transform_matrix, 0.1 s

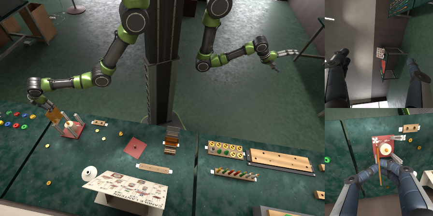R -24 -821 273, 5 8 -100, 52 85 9, 0, tips 0 -7 145, 12 8 146, -12 7 146. L 338 663 513, 49 86 -14, -7 -12 -99, 126, tips 0 75 145, 12 -74 147, -12 -74 147. Base. Camera 818 -401 1176, -53 24 -81, 38 92 3
right matrix: -0.854 0.519 0.047 -0.024 0.521 0.850 0.079 -0.821 0.002 0.092 -0.996 0.273; gripper: 0.000; thumb: 0.000 -0.007 0.145; index: 0.012 0.008 0.146; middle: -0.012 0.007 0.146
left matrix: 0.867 -0.075 0.493 0.338 -0.498 -0.121 0.859 0.663 -0.005 -0.990 -0.142 0.513; gripper: 0.126; thumb: 0.000 0.075 0.145; index: 0.012 -0.074 0.147; middle: -0.012 -0.074 0.147
base: 0.000 0.000 0.000

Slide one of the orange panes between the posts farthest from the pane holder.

right matrix: -0.849 0.527 0.046 -0.025 0.529 0.846 0.070 -0.820 -0.002 0.084 -0.996 0.216; thumb: 0.000 0.010 0.136; index: 0.012 -0.008 0.138; middle: -0.012 -0.009 0.138
left matrix: 0.867 -0.075 0.493 0.339 -0.498 -0.122 0.858 0.662 -0.004 -0.990 -0.143 0.513
